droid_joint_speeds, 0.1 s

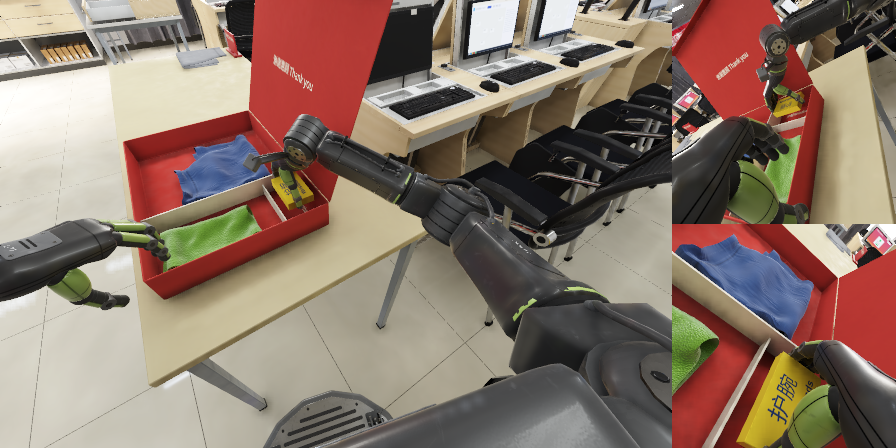R joints 67 18 -60 79 42 -75 36, 616 -42 76, 0 0 -100, 96 27 0, 96, tips 15 -13 122, 21 109 122, 4 109 124, -12 108 121, -28 103 103. L joints 86 87 -73 142 89 -48 15, 353 195 197, 18 -17 -97, -69 68 -25, 59, tips 15 -10 125, 21 -84 126, 4 -84 125, -12 -85 121, -27 -87 109. Torso joints 334. Base. Head -16 49. Camera 97 -20 520, 63 -18 -75, -28 -96 0

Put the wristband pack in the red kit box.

[-0.06, 0.00, -0.01, -0.04, -0.04, 0.08, -0.01, 0.04, 0.000, 0.000, 0.000, 0.000, 0.000, 0.000, 0.000, 0.000, 0.000, 0.000, 0.000, 0.000, 0.000, 0.000, 0.000, 0.00, 0.00, 0.00, 0.00, 0.00, 0.00, 0.00, 0.37, 0.000, 0.000, 0.000, 0.000, 0.000, 0.000, 0.000, 0.000, 0.000, 0.000, 0.000, 0.000, 0.000, 0.000, 0.000, 0.000, 0.000, 0.000, 0.00, 0.00, 0.00]
